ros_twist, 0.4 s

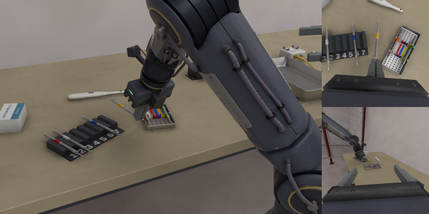R 382 -57 1091, 50 85 -13, 85 -46 25, 110. L 486 350 906, 41 13 -90, 29 -96 -1, 1. Camera -274 605 1349, 82 -34 -46, -37 -93 3

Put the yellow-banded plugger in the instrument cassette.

right_twist: {linear: {x: 0.000, y: 0.000, z: 0.000}, angular: {x: 0.00, y: 0.00, z: 0.00}}
right_gripper: {position: 0.110}
left_twist: {linear: {x: 0.036, y: -0.147, z: -0.015}, angular: {x: -0.02, y: 0.07, z: -0.71}}
left_gripper: {position: 0.000}
